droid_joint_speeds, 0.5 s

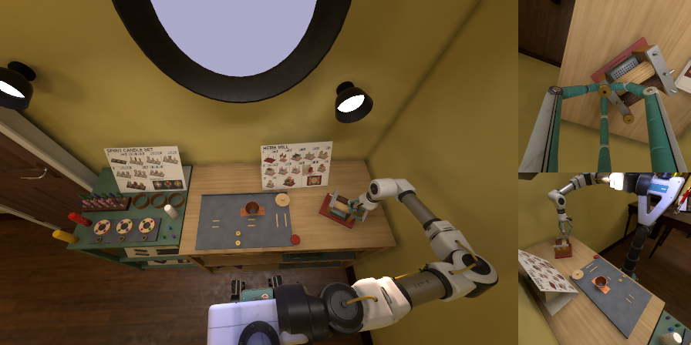R joints 80 87 -99 87 -90 70 -168, 416 -552 139, 2 0 -100, 98 -18 2, 21, tips 0 -17 199, 15 9 199, -14 8 199. Torso joints 524. Base. Camera 43 -19 1186, 54 -4 -84, -8 -100 -1

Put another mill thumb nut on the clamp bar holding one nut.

[-0.03, -0.01, -0.01, -0.02, 0.00, -0.04, 0.00, 0.97, 0.000, 0.000, 0.000, 0.000, 0.000, 0.000, 0.000, 0.000, 0.000, 0.000, 0.000, 0.000, 0.000]
